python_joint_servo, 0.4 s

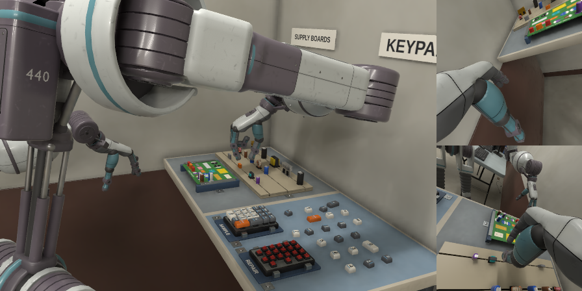R joints 89 33 -88 84 115 -75 -83, 642 -34 93, -2 1 -100, -61 80 2, 11, tips 22 36 153, 23 81 155, 9 54 92. L joints -14 36 6 135 20 -64 22, 425 339 -13, 5 2 -100, -100 2 -5, 119, tips 21 14 152, 30 -130 154, 6 -130 154. Torso joints 534. Base. Camera -410 -621 528, 79 52 -32, 56 -83 2
right.servo_j([1.545, 0.569, -1.533, 1.473, 2.010, -1.309, -1.440])
right.gripper.move(0.011)
right.move_thumb(0.022, 0.036, 0.153)
right.move_index(0.023, 0.081, 0.155)
right.move_middle(0.009, 0.054, 0.092)
left.servo_j([-0.239, 0.637, 0.105, 2.350, 0.357, -1.125, 0.382])
left.gripper.move(0.119)
left.move_thumb(0.021, 0.014, 0.152)
left.move_index(0.030, -0.130, 0.154)
left.move_middle(0.006, -0.130, 0.154)
torso.move(0.534)
base.move(0.000, 0.000, 0.000)

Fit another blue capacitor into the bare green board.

right.servo_j([1.527, 0.611, -1.517, 1.366, 1.994, -1.197, -1.349])
right.gripper.move(0.012)
right.move_middle(0.009, 0.054, 0.093)
